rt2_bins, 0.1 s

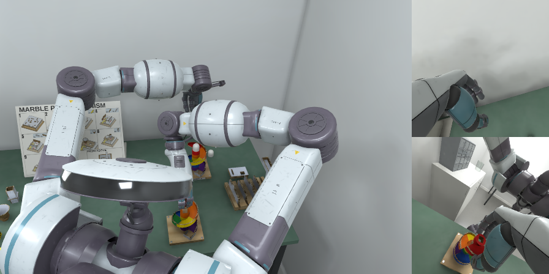R 478 28 169, 3 1 -100, -86 -51 -3, 55, tips 22 19 153, 34 95 155, 9 94 155. L 913 195 212, 0 -1 -100, -67 -74 1, 39, tips 21 -28 153, 33 -88 155, 9 -88 155. Base. Camera -194 -293 979, 75 28 -60, 38 -92 5

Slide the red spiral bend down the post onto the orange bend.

0 128 128 126 131 129 128 169 128 128 128 128 128 128 128 128 128 128 128 128 128 128 128 170 128 128 128 128 128 128 128 128 128 128 128 128
